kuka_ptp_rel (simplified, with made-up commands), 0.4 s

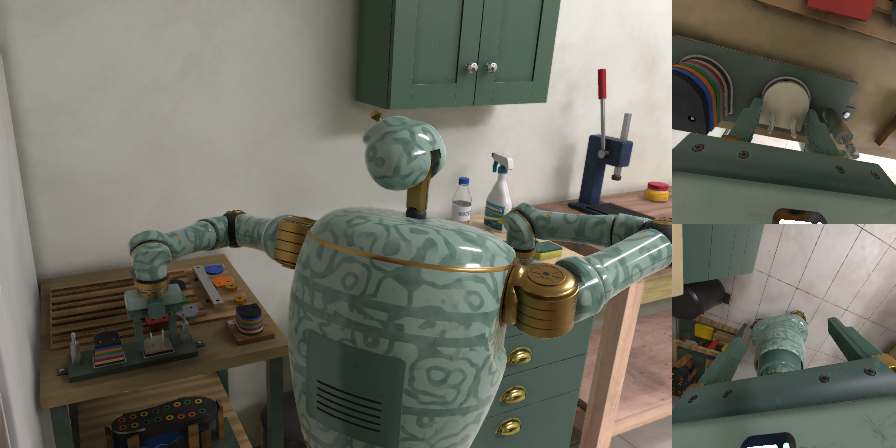R joints 114 37 -102 118 -113 98 -130, 432 -129 936, 0 0 -100, 0 -100 0, 110. L joints 80 57 108 129 -41 -120 -91, -65 511 893, -1 0 -100, 82 -58 -1, 56. Torso joints 250. Base. Camera -859 -369 1564, 83 46 -33, 49 -87 2

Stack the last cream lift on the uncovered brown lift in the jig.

L: PTP_REL {A1 0.06, A2 -0.12, A3 -0.02, A4 0.16, A5 0.14, A6 0.05, A7 -0.04}
L: GRIP(67.8)
